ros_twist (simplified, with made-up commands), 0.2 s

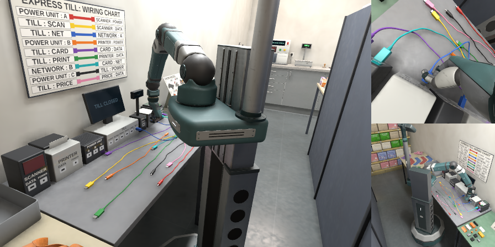R 158 -568 843, 41 -36 -84, -57 62 -54, 0, tips 48 55 111, 20 48 119, 5 37 70. Base. Camera 291 746 1343, -24 -90 -36, -97 24 5

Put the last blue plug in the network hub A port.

twist: {linear: {x: 0.003, y: -0.006, z: 0.004}, angular: {x: 0.00, y: 0.00, z: 0.00}}
gripper: {position: 0.000}
thumb: {thumb_x: 0.000, thumb_y: 0.000, thumb_z: 0.000}
index: {index_x: 0.000, index_y: 0.000, index_z: 0.000}
middle: {middle_x: 0.000, middle_y: 0.000, middle_z: 0.000}
cmd_vel: {linear: {x: 0.000, y: 0.000}, angular: {z: 0.00}}
